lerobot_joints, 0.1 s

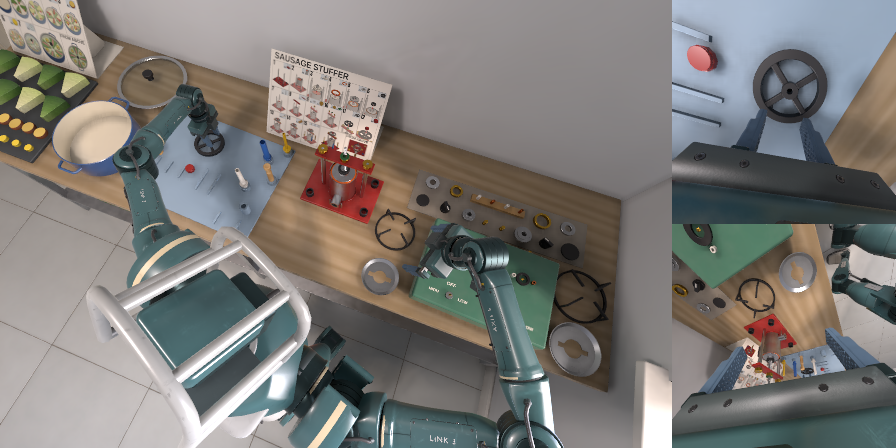R joints 127 56 -111 107 -56 72 -44, 442 -187 325, 10 41 -91, -100 2 -10, 110. L joints 73 69 -87 48 -86 77 -91, 440 632 66, 0 0 -100, 94 34 0, 47. Torso joints 445. Base. Camera 128 -149 1081, 29 20 -93, 61 -80 2
{"right_j1.pos": 126.6, "right_j2.pos": 56.4, "right_j3.pos": -111.4, "right_j4.pos": 106.6, "right_j5.pos": -55.9, "right_j6.pos": 72.4, "right_j7.pos": -44.4, "right_grip.pos": 100, "left_j1.pos": 72.9, "left_j2.pos": 68.7, "left_j3.pos": -86.9, "left_j4.pos": 48.3, "left_j5.pos": -85.8, "left_j6.pos": 76.6, "left_j7.pos": -91.4, "left_grip.pos": 43, "t1.pos": 445.4, "forward.pos": 0.0, "left.pos": 0.0, "turn_left.pos": 0.0}

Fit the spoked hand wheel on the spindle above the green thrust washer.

{"right_j1.pos": 126.6, "right_j2.pos": 56.5, "right_j3.pos": -111.4, "right_j4.pos": 106.5, "right_j5.pos": -55.9, "right_j6.pos": 72.4, "right_j7.pos": -44.5, "right_grip.pos": 100, "left_j1.pos": 73.0, "left_j2.pos": 68.8, "left_j3.pos": -86.9, "left_j4.pos": 48.5, "left_j5.pos": -85.8, "left_j6.pos": 76.6, "left_j7.pos": -91.3, "left_grip.pos": 43, "t1.pos": 445.5, "forward.pos": -5.4, "left.pos": 19.3, "turn_left.pos": 0.0}
